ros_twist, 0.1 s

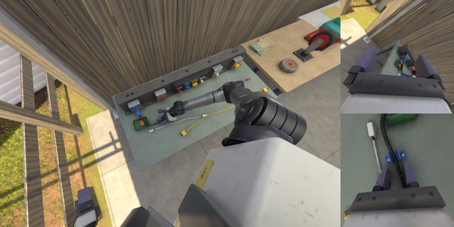R 377 -248 22, 40 50 -76, 78 -62 0, 34. L 412 276 280, 88 -41 -24, -14 -70 70, 94. Base. Head -57 69. Camera 190 -47 839, 20 -30 -93, -84 -54 0

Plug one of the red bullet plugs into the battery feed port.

right_twist: {linear: {x: -0.008, y: -0.005, z: 0.080}, angular: {x: 0.00, y: 0.00, z: 0.00}}
right_gripper: {position: 0.034}
left_twist: {linear: {x: 0.000, y: 0.000, z: 0.000}, angular: {x: 0.00, y: 0.00, z: 0.00}}
left_gripper: {position: 0.094}
cmd_vel: {linear: {x: 0.000, y: 0.000}, angular: {z: 0.00}}
head: {pan: 0.00, tilt: 0.00}
